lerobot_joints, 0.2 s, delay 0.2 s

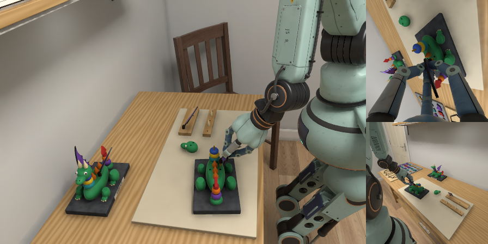R joints -58 26 133 -82 40 6, 300 257 145, 54 -18 -82, -46 76 -47, 1, tips 0 -6 146, 11 6 147, -6 4 146. Torso joints 281. Base. Camera 243 934 684, 22 -81 -54, -98 -20 -8
{"j1.pos": -58.1, "j2.pos": 26.0, "j3.pos": 133.1, "j4.pos": -81.7, "j5.pos": 40.4, "j6.pos": 6.5, "grip.pos": 1, "thumb_x.pos": 0.0, "thumb_y.pos": -5.6, "thumb_z.pos": 146.3, "index_x.pos": 10.5, "index_y.pos": 6.4, "index_z.pos": 147.4, "middle_x.pos": -6.3, "middle_y.pos": 4.2, "middle_z.pos": 146.1, "t1.pos": 280.8, "forward.pos": 0.0, "left.pos": 0.0, "turn_left.pos": 0.0}

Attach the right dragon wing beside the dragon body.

{"j1.pos": -55.8, "j2.pos": 26.6, "j3.pos": 129.6, "j4.pos": -73.0, "j5.pos": 38.4, "j6.pos": -3.4, "grip.pos": 0, "thumb_x.pos": 0.0, "thumb_y.pos": 2.5, "thumb_z.pos": 141.5, "index_x.pos": -0.6, "index_y.pos": -2.6, "index_z.pos": 140.6, "middle_x.pos": 3.9, "middle_y.pos": -1.9, "middle_z.pos": 139.3, "t1.pos": 280.8, "forward.pos": -0.2, "left.pos": 0.1, "turn_left.pos": 0.0}
